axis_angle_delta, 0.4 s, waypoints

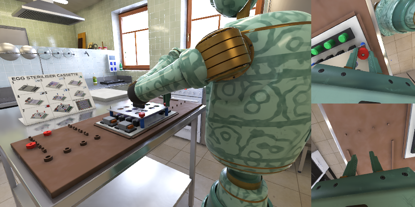R 519 -337 164, 0 0 -100, 0 100 0, 34. L 406 -51 103, 0 0 -100, -80 61 0, 28. Base. Camera -41 636 323, 58 -77 -26, -80 -60 -3

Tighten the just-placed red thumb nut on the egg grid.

right position: 0.0 0.0 0.0; rotation: 0.99 -0.13 0.02 0.4
left position: 0.0 0.0 0.0; rotation: 0.01 0.00 1.00 30.6; gripper: 4.3
base: 0.0 0.0 0.0
